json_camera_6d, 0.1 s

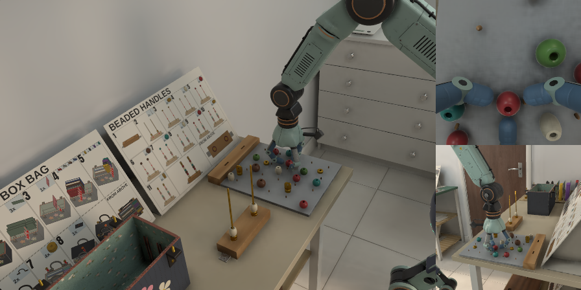R 223 60 1287, 12 82 56, -71 46 -53, 32, tips 0 -24 132, 21 12 133, -21 11 132. Base. Camera 1610, -10 -82 -56
{"arm": {"position": [0.223, 0.060, 1.287], "rotation": [0.695, 0.335, -0.637, -0.710, 0.462, -0.532], "gripper": 0.032, "thumb": [0.000, -0.024, 0.132], "index": [0.021, 0.012, 0.133], "middle": [-0.021, 0.011, 0.132]}, "base": [0.000, 0.000, 0.000]}

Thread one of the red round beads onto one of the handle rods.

{"arm": {"position": [0.223, 0.060, 1.287], "rotation": [0.695, 0.335, -0.637, -0.710, 0.462, -0.531], "gripper": 0.025, "thumb": [0.000, -0.018, 0.132], "index": [0.016, 0.009, 0.132], "middle": [-0.017, 0.009, 0.132]}, "base": [0.000, 0.000, 0.000]}
